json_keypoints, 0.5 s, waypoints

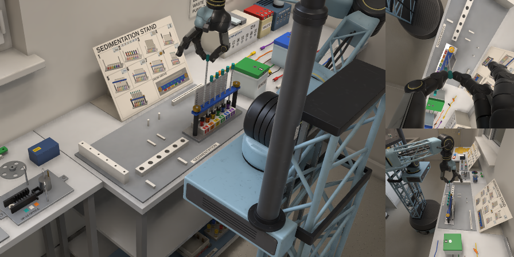R 484 -243 1122, 3 4 -100, 94 34 4, 6, tips 0 -15 176, 30 95 176, 0 15 178, -30 95 176. Camera -419 969 1952, 49 -63 -60, -76 -65 6
{"arm": {"points": [481.1, -247.7, 1242.2, 471.9, -247.8, 1121.8, 496.6, -238.8, 1122.8], "thumb": [0.0, -14.9, 175.7], "index": [30.3, 94.9, 176.0], "middle": [0.0, 14.7, 178.1], "ring": [-30.3, 95.2, 176.3]}}

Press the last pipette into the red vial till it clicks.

{"arm": {"points": [480.8, -248.3, 1235.2, 474.6, -247.3, 1115.0, 493.4, -240.5, 1115.7], "thumb": [0.0, -3.3, 170.9], "index": [30.3, 94.5, 176.2], "middle": [0.0, -4.0, 170.2], "ring": [-30.3, 95.1, 176.3]}}
